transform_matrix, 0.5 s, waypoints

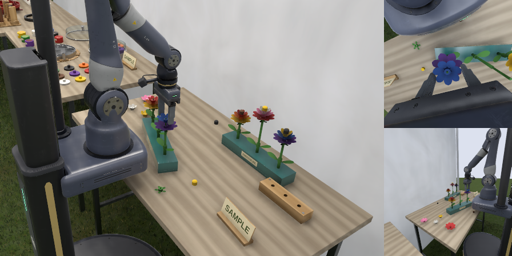R 279 -6 209, 1 1 -100, 8 100 1, 63. Base. Camera -359 -1013 876, 52 69 -51, 82 -57 6
matrix: -0.997 0.076 0.006 0.279 0.076 0.997 0.007 -0.006 -0.006 0.008 -1.000 0.209; gripper: 0.063
base: 0.000 0.000 0.000

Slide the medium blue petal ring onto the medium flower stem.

matrix: -0.997 0.075 0.006 0.279 0.076 0.997 0.007 -0.006 -0.005 0.008 -1.000 0.194; gripper: 0.078
base: 0.001 0.000 0.000
